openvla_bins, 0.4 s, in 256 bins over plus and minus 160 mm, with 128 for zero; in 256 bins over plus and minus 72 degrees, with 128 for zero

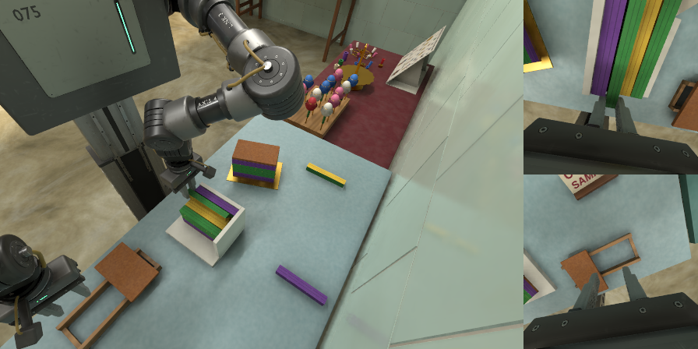R -390 258 514, -6 61 79, -72 52 -45, 42. L -215 50 743, -6 61 79, -55 64 -53, 18. Base. Camera 741, 5 -61 -79

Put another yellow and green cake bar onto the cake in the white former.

128 128 128 128 128 128 97 127 127 129 128 128 128 66 128 128 128
